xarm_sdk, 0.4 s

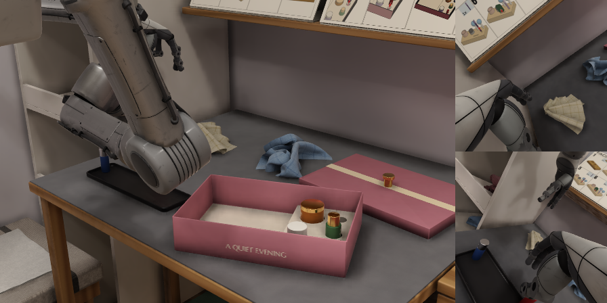R 449 107 104, 19 7 -98, 92 34 21, 33, tips 15 26 134, 25 75 135, 7 75 135, -11 43 71. L 637 227 220, 0 0 -100, -100 0 0, 104, tips 9 10 133, 26 -112 135, 6 -113 135, -11 -44 71. Base. Camera -357 -931 595, 68 64 -37, 68 -74 -3
right.set_servo_cartesian([448.9, 107.4, 103.5, 168.2, 0.3, 110.2])
right.set_gripper_position(269)
right.move_thumb(14.5, 26.1, 134.2)
right.move_index(25.4, 74.8, 135.0)
right.move_middle(7.1, 75.3, 134.9)
right.move_ring(-10.9, 43.1, 71.4)
left.set_servo_cartesian([636.7, 226.9, 219.5, 179.9, 0.0, -90.0])
left.set_gripper_position(850)
left.move_thumb(8.7, 10.1, 133.0)
left.move_index(25.8, -112.4, 134.9)
left.move_middle(6.5, -112.6, 135.3)
left.move_ring(-10.7, -43.6, 71.4)
base.move(0.0, 0.0, 0.0)

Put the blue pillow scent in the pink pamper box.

right.set_servo_cartesian([438.8, 207.8, 100.7, 165.7, 0.3, 110.6])
right.move_thumb(14.7, 25.9, 134.2)
right.move_middle(7.1, 75.4, 134.9)
right.move_ring(-10.9, 43.1, 71.5)
left.set_servo_cartesian([636.6, 226.9, 219.4, 179.9, 0.0, -90.0])
left.move_thumb(8.8, 9.9, 133.1)
left.move_index(25.9, -112.5, 134.8)
left.move_ring(-10.6, -43.2, 71.5)
base.move(0.0, 0.1, 0.0)
